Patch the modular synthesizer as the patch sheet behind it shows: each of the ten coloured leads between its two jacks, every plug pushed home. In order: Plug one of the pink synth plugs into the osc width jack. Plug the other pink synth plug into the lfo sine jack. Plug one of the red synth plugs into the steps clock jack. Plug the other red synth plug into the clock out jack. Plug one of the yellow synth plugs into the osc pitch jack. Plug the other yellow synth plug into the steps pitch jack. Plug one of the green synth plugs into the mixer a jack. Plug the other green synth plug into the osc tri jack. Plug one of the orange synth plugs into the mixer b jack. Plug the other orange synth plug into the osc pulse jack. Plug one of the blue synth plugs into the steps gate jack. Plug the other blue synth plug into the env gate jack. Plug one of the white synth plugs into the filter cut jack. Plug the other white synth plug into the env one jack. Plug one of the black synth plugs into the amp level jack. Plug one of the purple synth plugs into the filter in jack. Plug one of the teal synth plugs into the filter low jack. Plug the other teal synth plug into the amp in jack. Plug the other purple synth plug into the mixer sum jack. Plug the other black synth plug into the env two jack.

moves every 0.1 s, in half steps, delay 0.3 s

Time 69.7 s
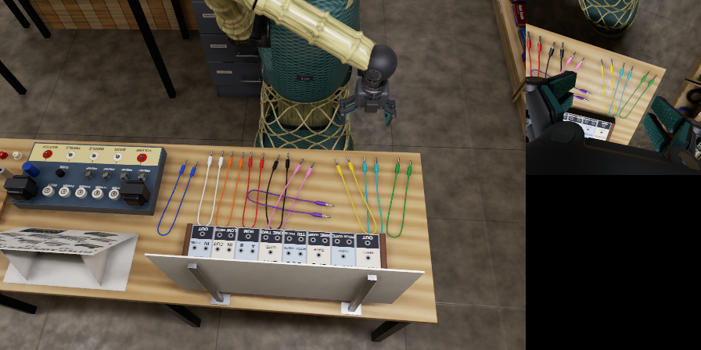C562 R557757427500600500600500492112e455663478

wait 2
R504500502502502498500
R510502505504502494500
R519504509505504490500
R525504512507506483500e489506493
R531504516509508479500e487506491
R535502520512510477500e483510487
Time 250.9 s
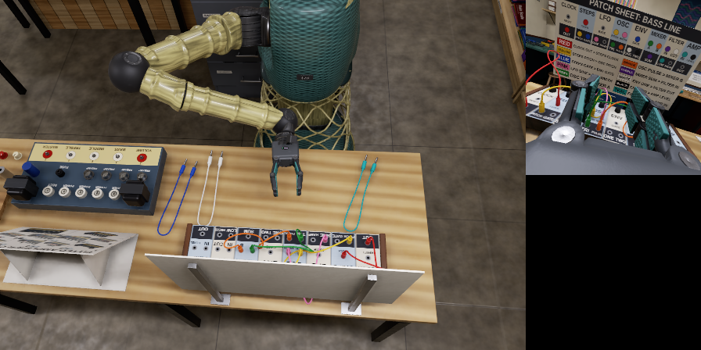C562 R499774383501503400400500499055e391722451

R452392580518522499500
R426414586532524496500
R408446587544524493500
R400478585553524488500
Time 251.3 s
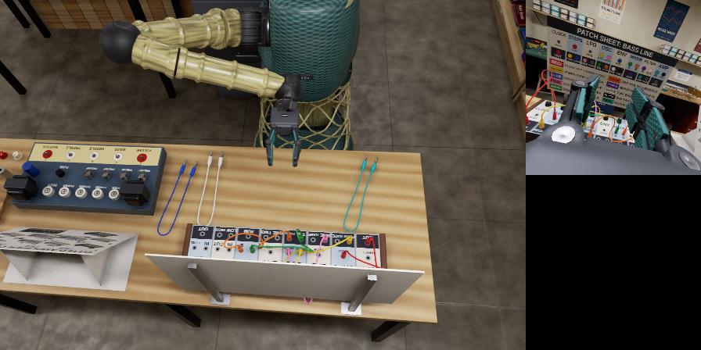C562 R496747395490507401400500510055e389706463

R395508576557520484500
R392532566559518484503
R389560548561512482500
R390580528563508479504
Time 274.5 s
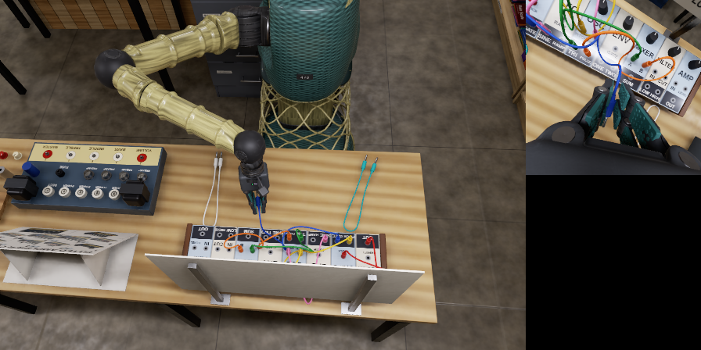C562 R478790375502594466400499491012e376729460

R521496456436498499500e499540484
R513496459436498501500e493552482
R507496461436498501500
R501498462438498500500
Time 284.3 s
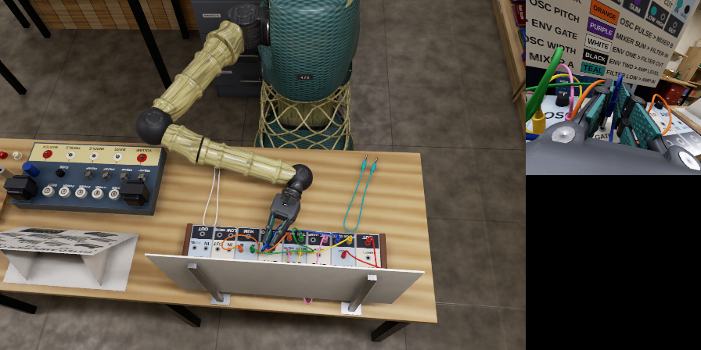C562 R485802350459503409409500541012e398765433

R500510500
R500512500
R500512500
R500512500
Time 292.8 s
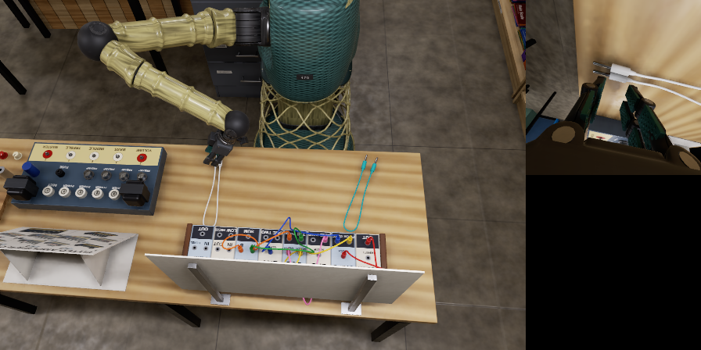C562 R433819437452588504492500400036e361724484

R502502500500498500500
R502506500500496500500
R502510498500494500500
R504510498500492500500
R504510500e500510494
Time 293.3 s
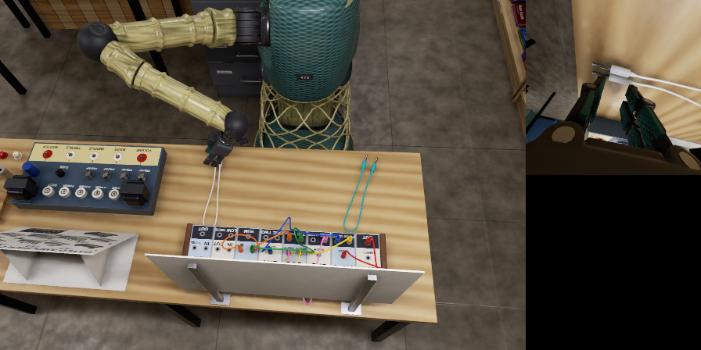C562 R433820437452588504493500400036e361724484

R502510500
R500512500
R500512500
R500508500
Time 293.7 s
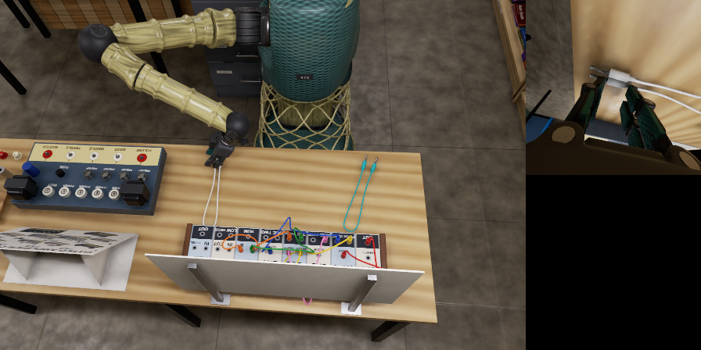C562 R434822436452588502497500400036e361725483

R500498500
R498498500
hold
hold
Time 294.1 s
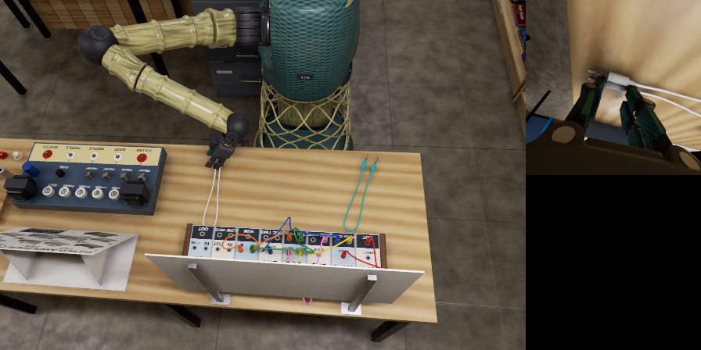C562 R434824436452588502497500400036e361726482

hold
hold
R504500500
R510500499498500500500
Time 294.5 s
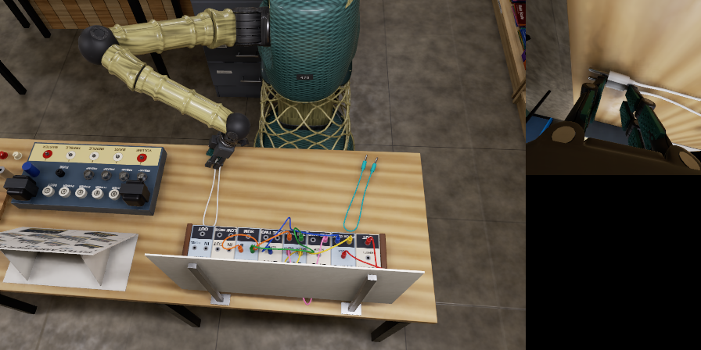C562 R434823436452588502497500400036e361726483

R520500499
R530498500
R538500499
R538500499
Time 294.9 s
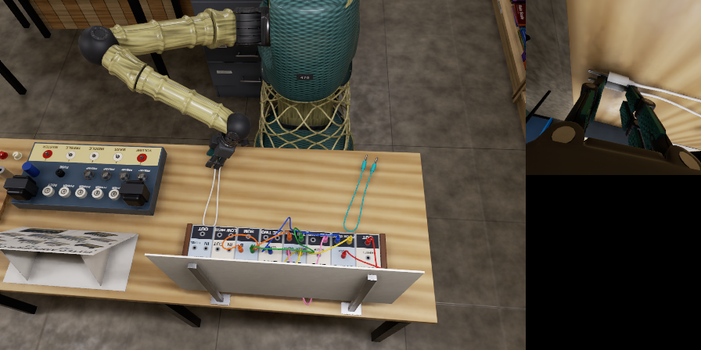C562 R434824436452588501497500400036e362726482

R526498500
R516494501
R508482499
R502472500
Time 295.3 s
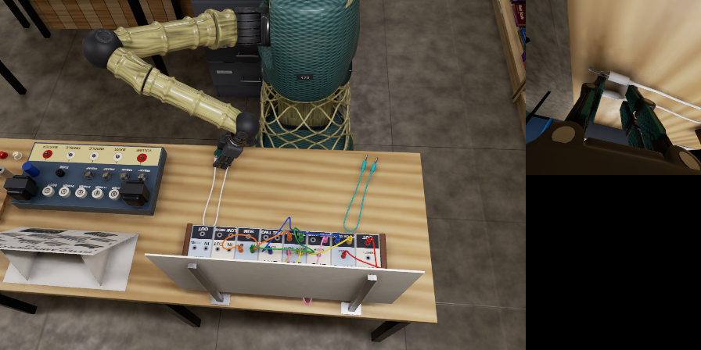C562 R442823436452588501497499400036e367723475

R500472502
R500480502
R500490500e498502502
hold
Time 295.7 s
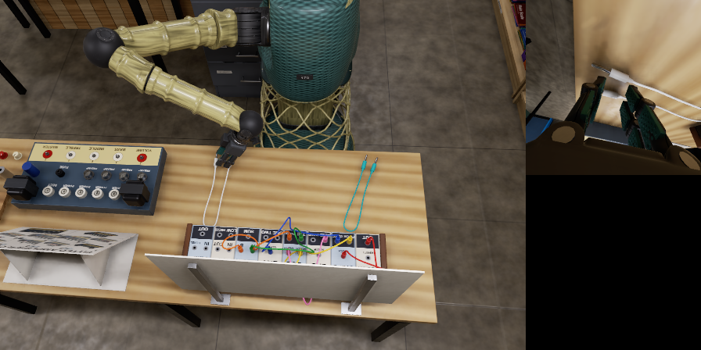C562 R444821436452588501497499400036e369721475

hold
R502500500
hold
R502498500500502500500
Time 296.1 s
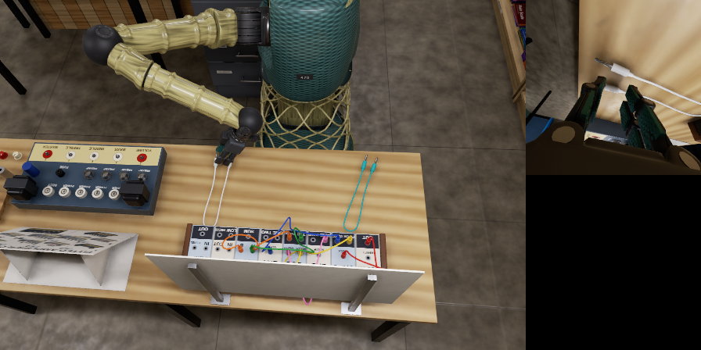C562 R444817436452588501497499400036e368720476

R500498500500506498500
R502494500500518496500
R502492500499530492500
R504494500497540488500
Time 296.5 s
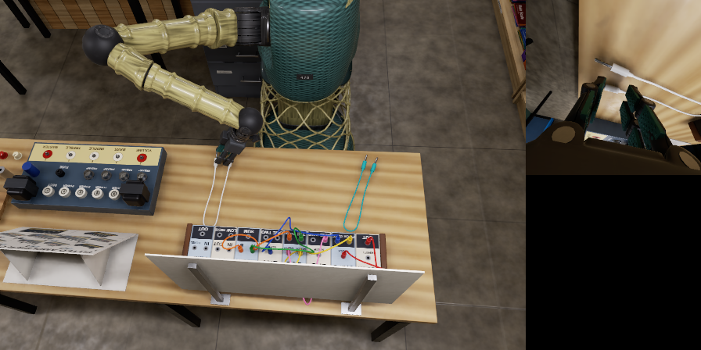C562 R444817436452588501496499400036e368720476

R504496502497548486500
R504498500495554486500
R506498500493556486500e476522524
R506500500491556487500
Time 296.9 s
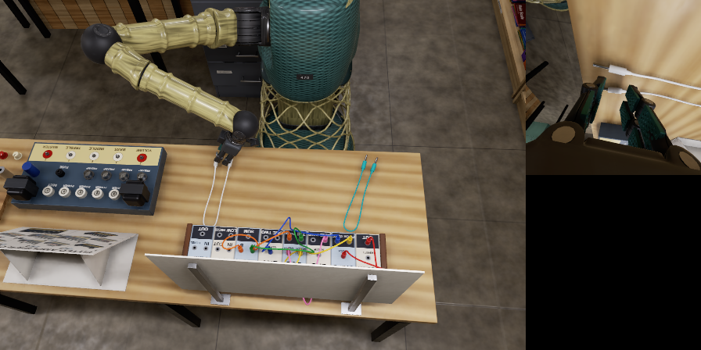C562 R444816436460591511472499404036e366721478

R504500500491554487505
R504500500489554489500
R506500500487554489513
R506500498487554491500
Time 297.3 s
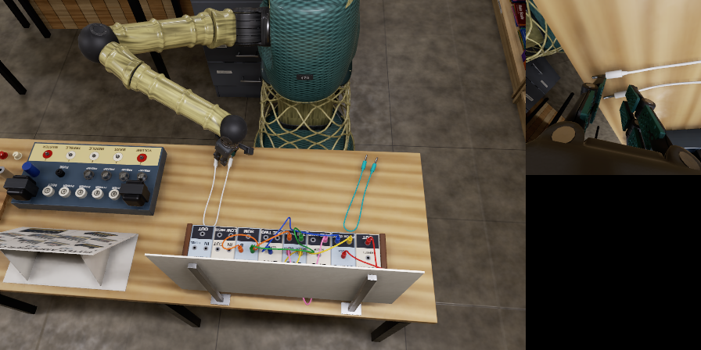C562 R445816436476595519435499424036e361725483

R504498498487554493507
R504500498485556493500e476518536
R504500500484554495504
R504500500486552497500
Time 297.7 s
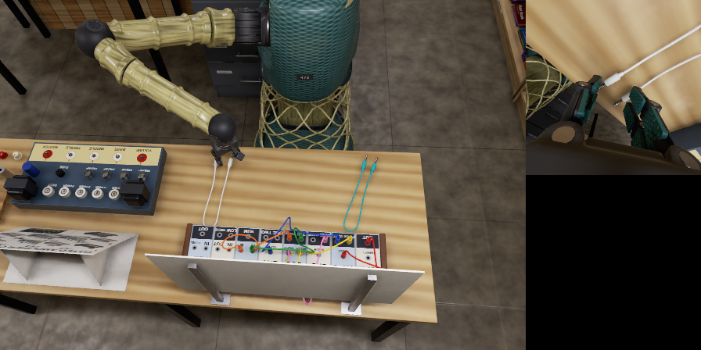C562 R446816436491598517410499457052e356727490

R504500498486550499500
R504504498488542499500
R504508500490532501500
R502514500494520500500
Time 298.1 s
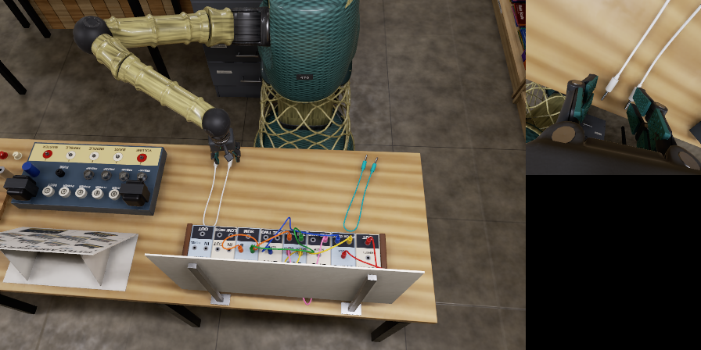C562 R447816435499600508400499497061e352730497

R502518498498508500500
R500516500500502500500
R500510500
hold
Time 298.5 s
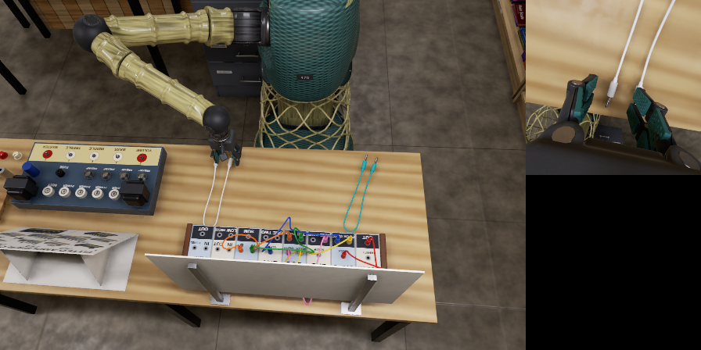C562 R447818435500600502402500518061e351730500

hold
hold
R502500498500500500467
R502502494
R499504492
